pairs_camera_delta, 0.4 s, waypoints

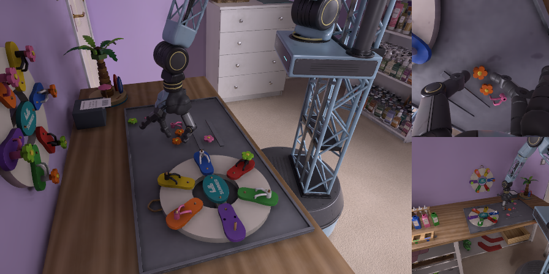R -105 -9 947, -1 82 57, -88 -28 39, 44, tips 0 -35 176, 30 125 156, 0 32 178, -30 123 159. Camera 579, 1 -82 -57

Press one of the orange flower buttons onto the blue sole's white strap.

position x=+0 y=+12 z=+9 rotation rx=+0.0 ry=+0.0 rz=-0.1 grip=+1 thumb thumb_x=+0 thumb_y=+0 thumb_z=+0 index index_x=+0 index_y=+1 index_z=+0 middle middle_x=+0 middle_y=+0 middle_z=+0 ring ring_x=+0 ring_y=+2 ring_z=-2
